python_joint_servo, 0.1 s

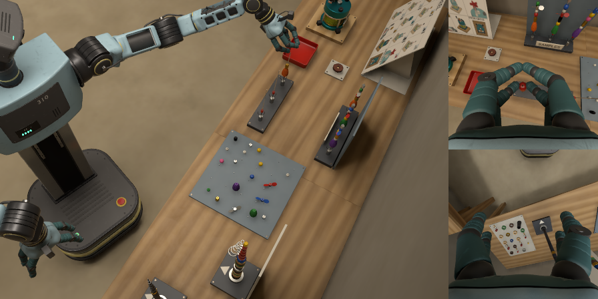R joints 129 33 -110 81 -59 98 134, 499 -172 1132, 0 0 -100, 0 100 0, 112, tips 19 -66 131, 19 66 131, -19 66 131, -19 -66 131. L joints -3 71 53 55 62 -71 64, 370 831 1030, 64 36 -68, 49 -87 0, 0, tips 19 5 130, 19 -8 130, -19 -14 131, -19 12 131. Torso joints 660. Base. Camera 966 -86 2239, -32 34 -88, 66 75 5
right.servo_j([2.256, 0.577, -1.925, 1.406, -1.024, 1.713, 2.336])
right.gripper.move(0.112)
right.move_thumb(0.019, -0.066, 0.131)
right.move_index(0.019, 0.066, 0.131)
right.move_middle(-0.019, 0.066, 0.131)
right.move_ring(-0.019, -0.066, 0.131)
left.servo_j([-0.050, 1.234, 0.932, 0.959, 1.078, -1.244, 1.118])
left.gripper.move(0.000)
left.move_thumb(0.019, 0.005, 0.130)
left.move_index(0.019, -0.008, 0.130)
left.move_middle(-0.019, -0.014, 0.131)
left.move_ring(-0.019, 0.012, 0.131)
torso.move(0.660)
base.move(0.000, 0.000, 0.000)

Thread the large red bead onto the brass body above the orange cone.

left.servo_j([-0.010, 1.270, 0.843, 0.900, 1.122, -1.203, 1.113])
left.move_thumb(0.019, 0.003, 0.130)
left.move_index(0.019, -0.004, 0.129)
left.move_middle(-0.019, -0.008, 0.129)
left.move_ring(-0.019, 0.006, 0.129)
